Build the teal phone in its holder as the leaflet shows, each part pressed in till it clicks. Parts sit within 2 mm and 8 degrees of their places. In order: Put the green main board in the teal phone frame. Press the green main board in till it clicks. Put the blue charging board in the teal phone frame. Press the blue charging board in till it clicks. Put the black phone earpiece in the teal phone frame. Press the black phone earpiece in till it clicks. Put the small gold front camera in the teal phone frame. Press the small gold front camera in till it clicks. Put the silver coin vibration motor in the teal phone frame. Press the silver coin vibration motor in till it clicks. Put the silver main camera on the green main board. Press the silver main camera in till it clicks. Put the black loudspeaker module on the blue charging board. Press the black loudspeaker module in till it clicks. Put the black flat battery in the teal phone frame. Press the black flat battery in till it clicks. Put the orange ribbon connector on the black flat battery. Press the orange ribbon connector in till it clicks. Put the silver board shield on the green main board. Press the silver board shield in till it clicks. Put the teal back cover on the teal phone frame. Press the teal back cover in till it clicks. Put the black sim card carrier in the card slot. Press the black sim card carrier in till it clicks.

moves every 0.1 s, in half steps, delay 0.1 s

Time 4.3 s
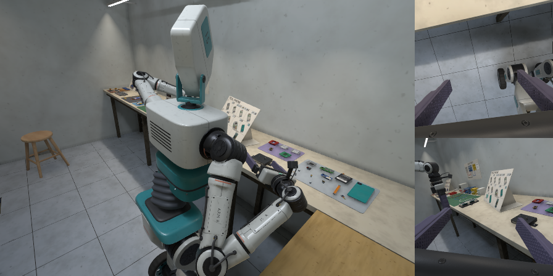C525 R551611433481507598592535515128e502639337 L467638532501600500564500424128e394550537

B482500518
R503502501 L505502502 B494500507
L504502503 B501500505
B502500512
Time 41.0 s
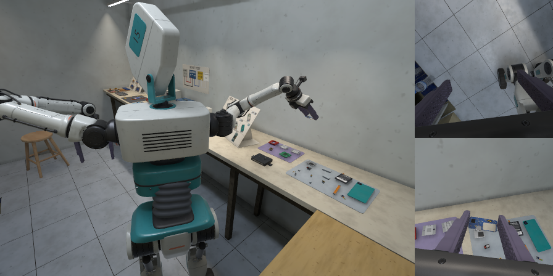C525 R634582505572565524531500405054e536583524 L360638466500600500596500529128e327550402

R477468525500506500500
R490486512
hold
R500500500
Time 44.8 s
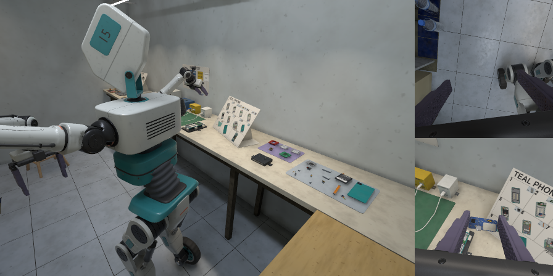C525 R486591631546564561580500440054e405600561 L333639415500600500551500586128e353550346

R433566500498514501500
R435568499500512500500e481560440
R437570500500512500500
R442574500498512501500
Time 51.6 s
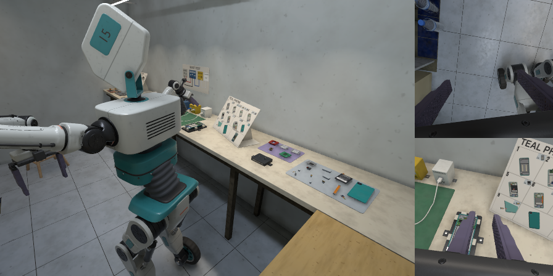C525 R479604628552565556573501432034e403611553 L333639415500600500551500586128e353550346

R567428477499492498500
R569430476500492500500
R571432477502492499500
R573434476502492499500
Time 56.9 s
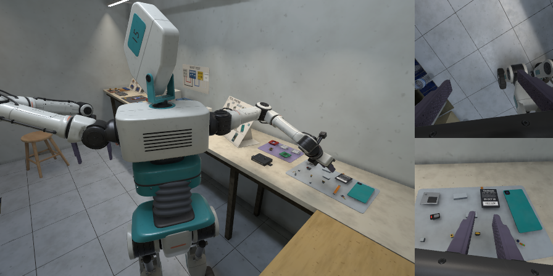C525 R652644462570564532541500409034e571581503 L359639464500600500595500532128e328550399

R500546500
R500522500
hold
hold
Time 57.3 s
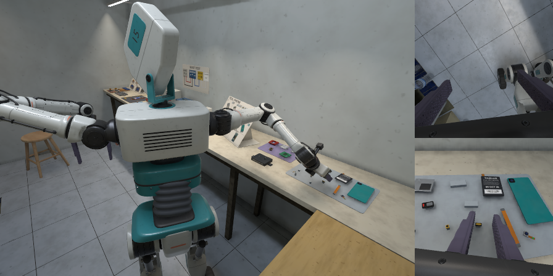C525 R652653462570564532541500409034e573581502 L359639464500600500595500532128e328550399

hold
R503510510500492500497
R506522521500486500500
R505522515500490500500
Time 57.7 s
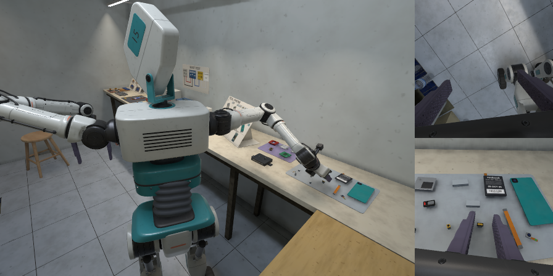C525 R653656464568564535546500411034e574581500 L359639464500600500595500532128e328550399

R502516504
R500512500
R500508500500500500497
hold
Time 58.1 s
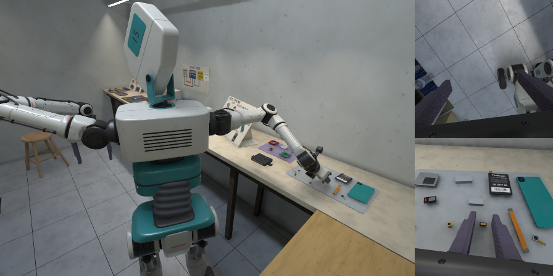C525 R653658465567564537548500412028e575581499 L359639464500600500595500532128e328550399

R499500498500500500497
hold
R500500500500500500497
hold
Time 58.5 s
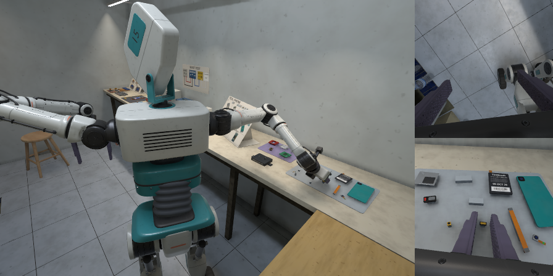C525 R653659465567564537548500412022e575581499 L359639464500600500595500532128e328550399

R500500500500500500497
hold
R500500500500500500497
hold
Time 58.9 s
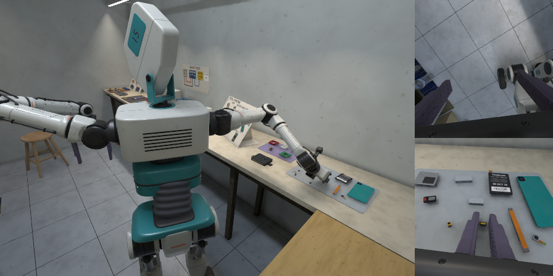C525 R653659465567564537548500412016e575581499 L359639464500600500595500532128e328550399

R500500500500500500497
hold
R500500500500500500497
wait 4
R500482500
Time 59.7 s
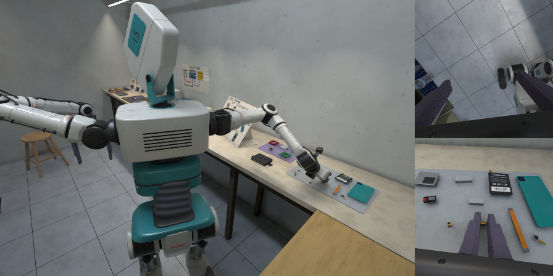C525 R653659465567564537548500412014e575581499 L359639464500600500595500532128e328550399

R500458500
R500432500
R501412502
R500402504
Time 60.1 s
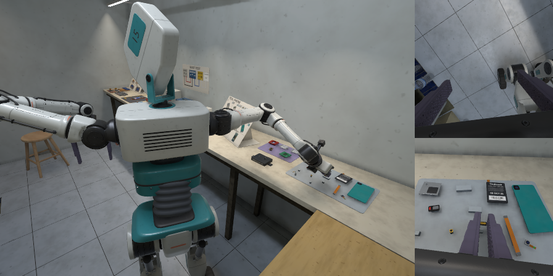C525 R653644464567564536547500412014e572581503 L359639464500600500595500532128e328550399

R497402508500500500500e481506521
R490408521500502500500
R485414537500506500500
R481416547502508499500
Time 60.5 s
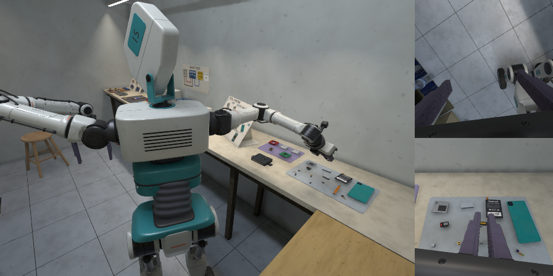C525 R651623469568565534545500411014e565582510 L359638464500600500595500532128e328549399

R479420551502508499500
R477424552500508500500
R476424555500508500500
R475424557500508500500
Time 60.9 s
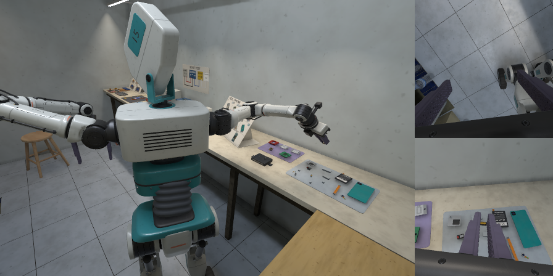C525 R646605481570565529539500408014e554582518 L359639464500600500595500532128e328549399

R475426557501510497500
R474428560501510497500
R472430561500510500500
R473432563500510500500e466500513
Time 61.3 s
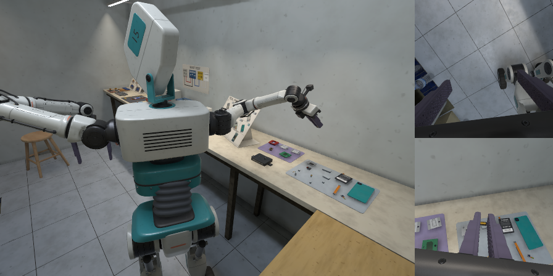C525 R640589494573564523531499405014e543582524 L359639464500600500595500532128e328549399

R474436560500510500500 Le500502500
R480452546500506500500
R487466531502504499500
R494482514
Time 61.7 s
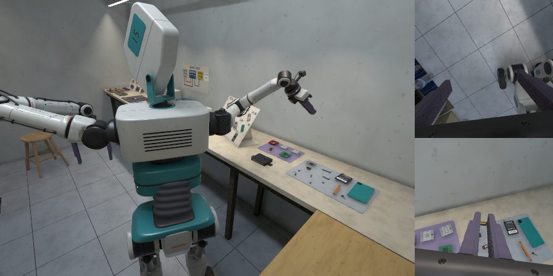C525 R636578504574564519525499403014e539582526 L359639464500600500595500532128e328550399

R499496503500500500500
hold
hold
B501500501
B503500506
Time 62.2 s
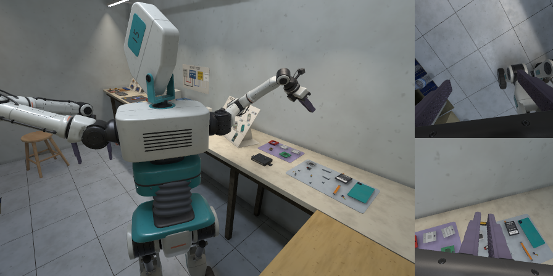C525 R636577505574564519525499403014e538582526 L359639464500600500595500532128e328550399

B506500517
B510500529
R497500504 B514501541
L499500498 B518501551
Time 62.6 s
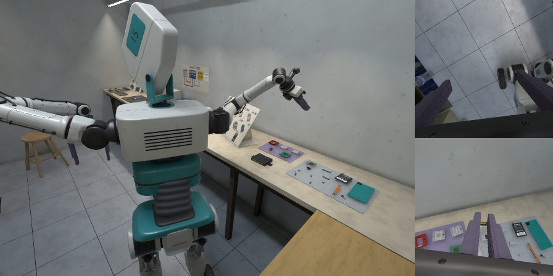C525 R629577519573564524531500405014e528582536 L355638460500600500592500538128e329550391

R497500504 B521501559
B524501565
B525502570
R498498501 B526502574
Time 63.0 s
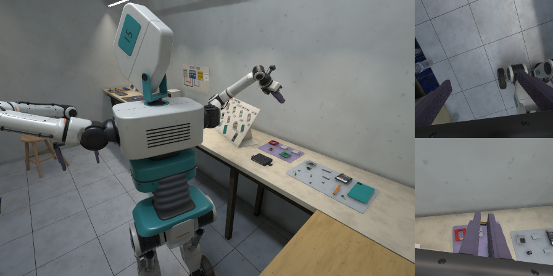C525 R603577559567564537549499413014e499582557 L346638448500600500583500555128e333550375

L499502498 B526502575
B526502573
B525502570
B523501566
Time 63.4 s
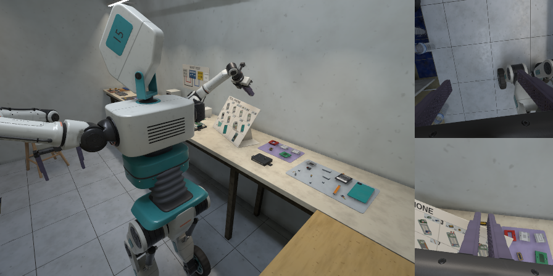C525 R562577599557564551567499426014e462582573 L337639432500600500569500573128e342550358

B521501559
B518501550
R502500499 B514501540
L500498500 B510500530
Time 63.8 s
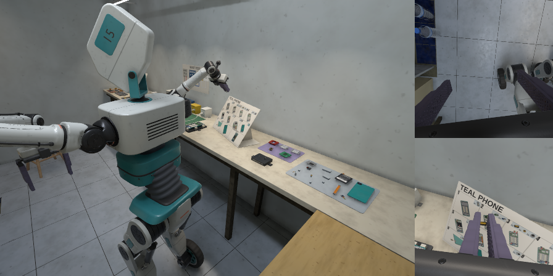C525 R526577622547564560579499439014e434582579 L334639419500600500555500584128e350550347

R504500498 B506500518
hold
R504500498 L500500500
hold
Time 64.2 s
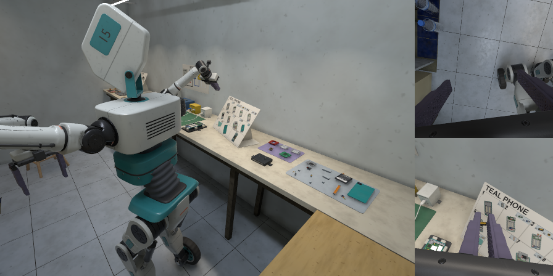C525 R516577627544564562582499443014e429582580 L333638415500600500551500586128e352550346

hold
hold
hold
R498502501
R488512506500502500500
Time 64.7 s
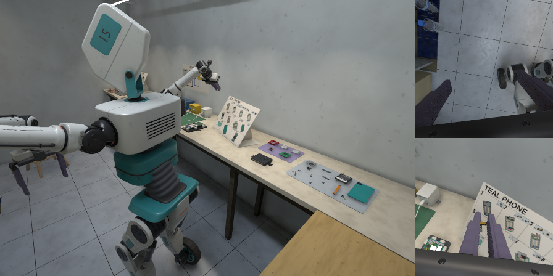C525 R517577627544564563582499443014e429582580 L333638415500600500551500586128e352550346

R472524512500504500500
R453538522500508500500
R440552528500510500500
R434560529500512500500
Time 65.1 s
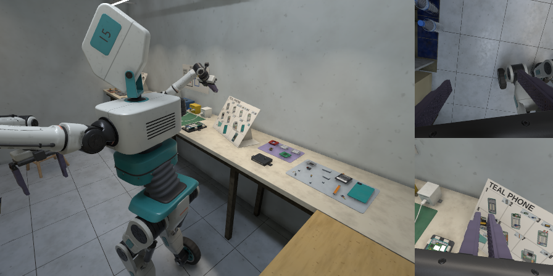C525 R509584631547564561579500439014e420590574 L333638415500600500551500586128e352550346

R434562529500512500500
R436564528500510500500
R439564526500510500500e472554458
R442566527499510503500e477550460
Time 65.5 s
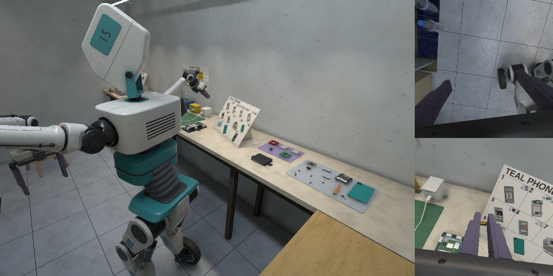C525 R495598637552564557574500432014e411603564 L333638415500600500551500586128e352550346

R444570526499510503500
R445574523500508500500
R448576522500506500500
R460582518500506500500
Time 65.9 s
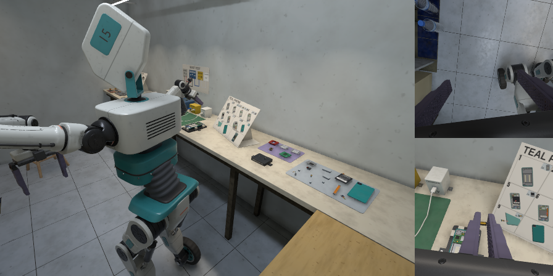C525 R482614643556564553569500427014e407613556 L333638415500600500551500586128e352550346

R471588514501506502500
R482592509
R492588502
R497568499
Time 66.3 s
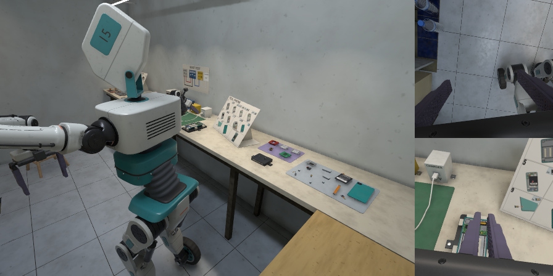C525 R477633645557564551566500425014e408622549 L333638416500600500551500586128e352550346

R500544500
R500522500
hold
R500500500
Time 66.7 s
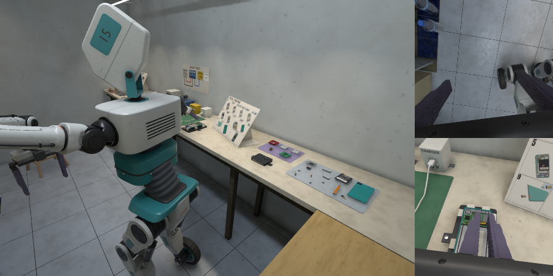C525 R477642645557564551566500425014e409624547 L333638416500600500551500586128e352550346

hold
R502502504
R516516523e522508518
R533530544
R542536553499500498500
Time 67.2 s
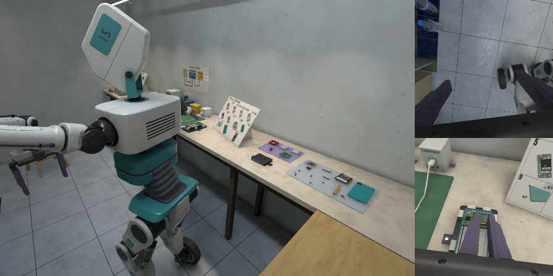C525 R479644649557564551566500425014e413625551 L333639415500600500551500586128e352550346

R539534550
R522526531
R505518511
R498514501
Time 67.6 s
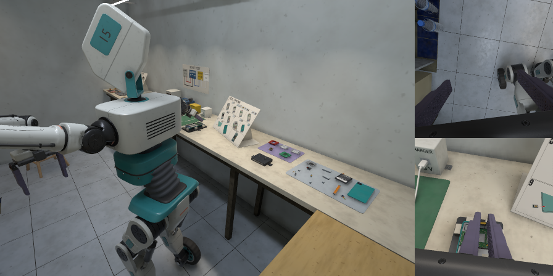C525 R486651658558564550566499425014e419626556 L333638416500600500551500586128e352550346

R500514500
R500512500
R500508500
R499504498
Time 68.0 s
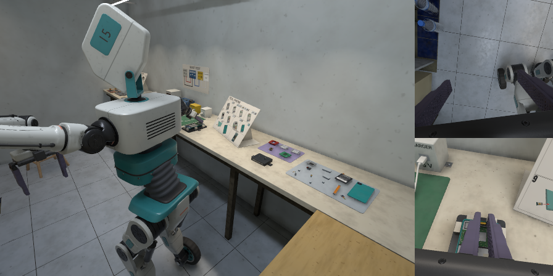C525 R486654658558564551566500425014e420627555 L333638416500600500551500586128e352550346

R500502500500500500506
R500502500
hold
hold
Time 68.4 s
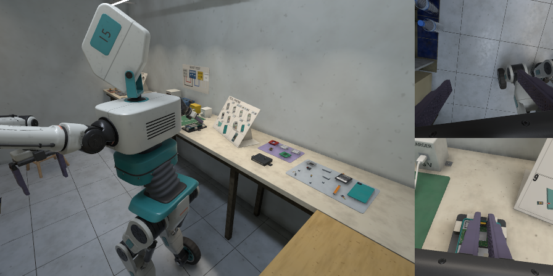C525 R486654658558564551566500425018e420627555 L333638415500600500551500586128e352550346

hold
hold
R500492500
R500488500500502500500
R500492500500516500500
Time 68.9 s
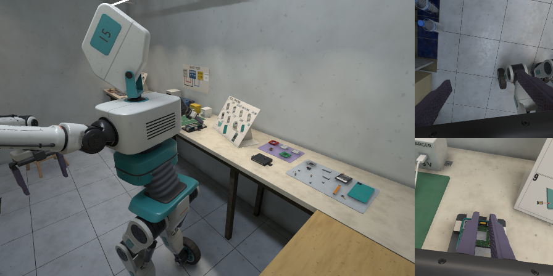C525 R486653657558564551566500425020e419626555 L333638415500600500551500586128e352550346

R502498499500528500481
R502500499500534500500
R500500500500534500500
R502500499500534500500
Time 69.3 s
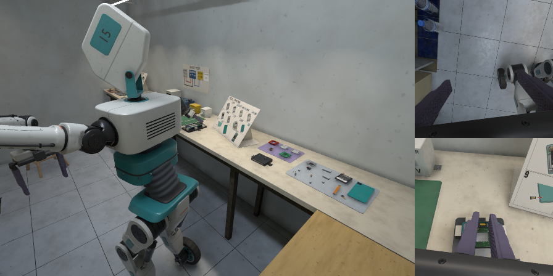C525 R486653657567564537549500413007e421621562 L333638415500600500551500586128e352550346

R501500497500532500500
R499502498501518502500
R500502500501506502500
R500504500
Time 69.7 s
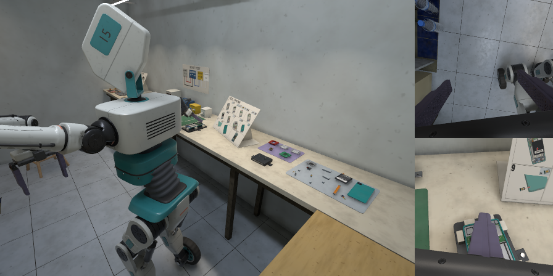C525 R486653657573564524532500405000e425616567 L333638416500600500551500586128e352550346

R500504500
R498508501
R498510501
R497514499
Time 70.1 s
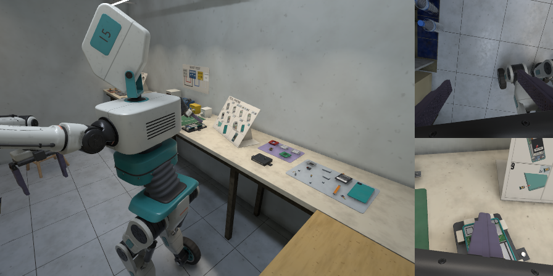C525 R486653657573564524531500405000e425617567 L333638415500600500551500586128e352550346

R497518499
R497522499
R497522499
R497524499
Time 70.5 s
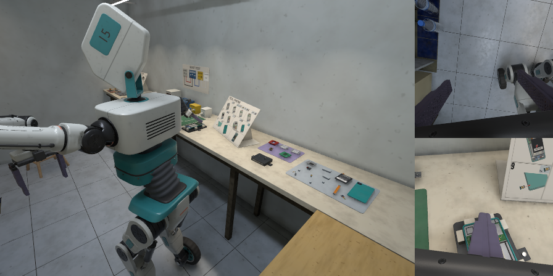C525 R486654657574563525531501405000e425617566 L333639415500600500551500586128e352550346

hold
hold
R497502499
R497478499496500504527
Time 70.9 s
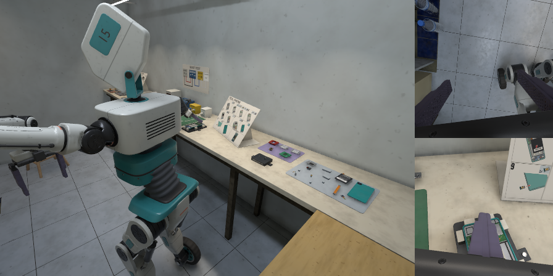C525 R486654657574563525531501405000e425617566 L333639415500600500551500586128e352550346

R503436501498500501500
R503400501
R501392497500498500500
R504394496500496500500e486462512
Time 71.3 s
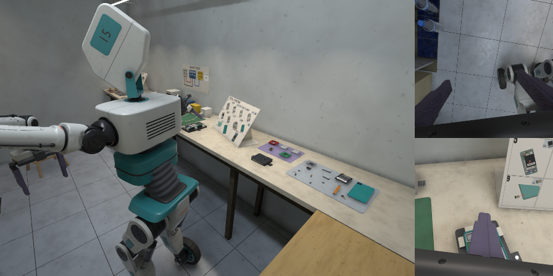C525 R486638657573564524532500405015e421609569 L333638415500600500551500586128e352550346

R517400485500490500500e484474504
R529404474500484500500e479482495
R537410466500480500500
R541412461499478498500
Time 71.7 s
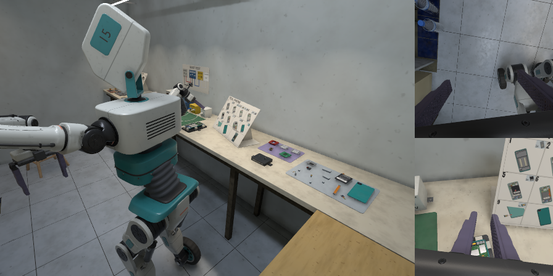C525 R491616653570565531541500409027e417604569 L333638415500600500551500586128e352550346

R543414460499476498500
R543416460499476498500
R545418457499476498500
R547418456499474498500
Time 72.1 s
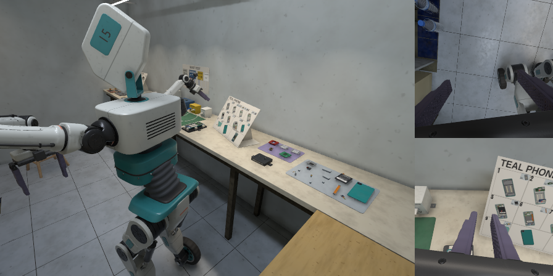C525 R500597643563564544557500418027e415595570 L333638415500600500551500586128e352550346

R549420455499474498500e519442524
R547426456500474500500e530438528
R535444467500480500500
R522464478499486498500
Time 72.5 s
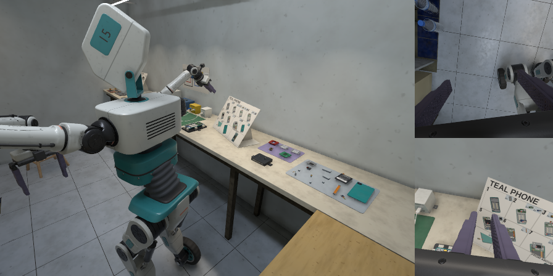C525 R510580633553564556572500431027e420582575 L333639415500600500551500586128e352550346

R511484490
hold
R500500500
hold
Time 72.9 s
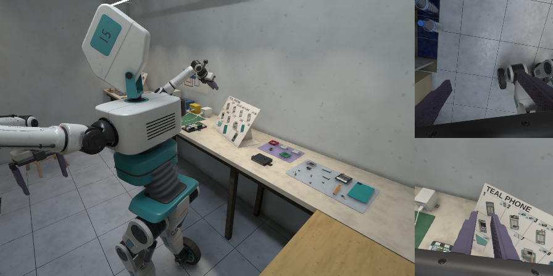C525 R512577631551564558575499434027e421579576 L333638416500600500551500586128e352550346

B500500499
B498500493
B494500483
B489500471
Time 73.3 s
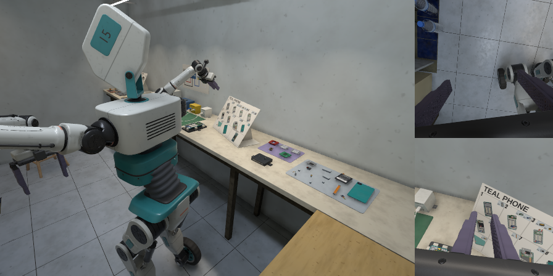C525 R517577629552564556574499432027e425580576 L333639418500600500553500585128e351550347

R504500500 B485501459
R504500498 L501500502 B481501449
R504500498 B479501440
B477501434
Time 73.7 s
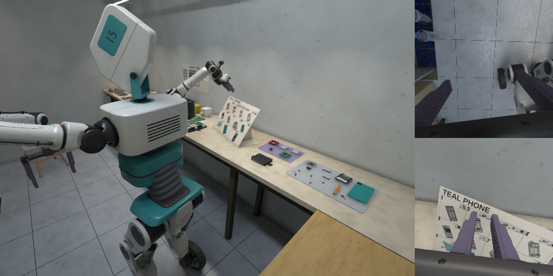C525 R551577610560564547562499422027e451579572 L336639429500600500566500576128e342550358

B475502429
B473502426
L500500500 B473502425
R501500497 B474502427
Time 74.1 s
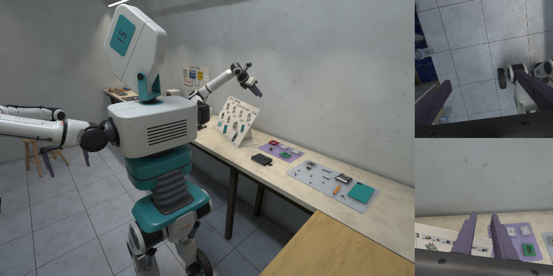C525 R594577572569564533543499410027e488579558 L344639446500600500581500559128e333550374

B476502431
B478501436
R498500501 B480501443
R499500503 B483501452
